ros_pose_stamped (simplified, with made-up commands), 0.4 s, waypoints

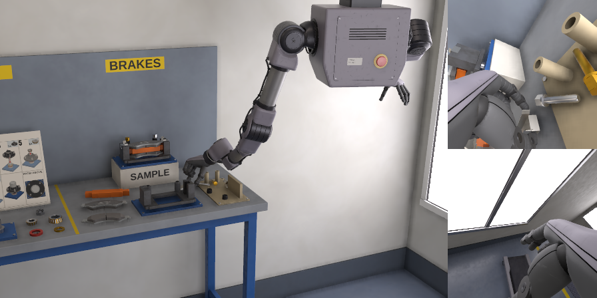R 589 -424 1178, 3 -1 -100, -61 -79 -1, 96, tips 15 -12 123, 26 105 124, 5 106 125, -16 106 122, -40 102 103. L 416 529 881, -16 44 -88, -88 -47 -8, 21, tips 15 -21 124, 23 -70 126, 5 -44 74, -11 -40 66, -27 -38 59. Base. Camera -1898 726 1783, 94 -14 -31, -14 -99 1
right_pose: {position: {x: 0.5890, y: -0.4236, z: 1.1779}, orientation: {x: -0.946, y: 0.322, z: -0.013, w: 0.000}}
right_gripper: {position: 0.0960}
right_thumb: {thumb_x: 0.0150, thumb_y: -0.0121, thumb_z: 0.1231}
right_index: {index_x: 0.0259, index_y: 0.1054, index_z: 0.1244}
right_middle: {middle_x: 0.0050, middle_y: 0.1063, middle_z: 0.1253}
right_ring: {ring_x: -0.0161, ring_y: 0.1062, ring_z: 0.1217}
right_little: {little_x: -0.0397, little_y: 0.1020, little_z: 0.1032}
left_pose: {position: {x: 0.4158, y: 0.5286, z: 0.8809}, orientation: {x: -0.838, y: 0.489, z: 0.185, w: 0.154}}
left_gripper: {position: 0.0205}
left_thumb: {thumb_x: 0.0152, thumb_y: -0.0215, thumb_z: 0.1243}
left_index: {index_x: 0.0226, index_y: -0.0703, index_z: 0.1257}
left_middle: {middle_x: 0.0050, middle_y: -0.0437, middle_z: 0.0739}
left_ring: {ring_x: -0.0113, ring_y: -0.0400, ring_z: 0.0657}
left_little: {little_x: -0.0270, little_y: -0.0376, little_z: 0.0594}
base: {forward: 0.0000, left: 0.0000, turn_left: 0.000}

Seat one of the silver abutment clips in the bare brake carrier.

right_pose: {position: {x: 0.5889, y: -0.4236, z: 1.1778}, orientation: {x: -0.946, y: 0.323, z: -0.013, w: 0.000}}
right_thumb: {thumb_x: 0.0150, thumb_y: -0.0120, thumb_z: 0.1231}
left_pose: {position: {x: 0.4157, y: 0.5295, z: 0.8802}, orientation: {x: -0.838, y: 0.490, z: 0.185, w: 0.153}}
left_gripper: {position: 0.0112}
left_thumb: {thumb_x: 0.0153, thumb_y: -0.0274, thumb_z: 0.1243}
left_index: {index_x: 0.0223, index_y: -0.0616, index_z: 0.1258}
left_middle: {middle_x: 0.0050, middle_y: -0.0431, middle_z: 0.0735}
left_ring: {ring_x: -0.0115, ring_y: -0.0400, ring_z: 0.0658}
left_little: {little_x: -0.0273, little_y: -0.0375, little_z: 0.0595}
base: {forward: -0.0001, left: 0.0001, turn_left: 0.000}
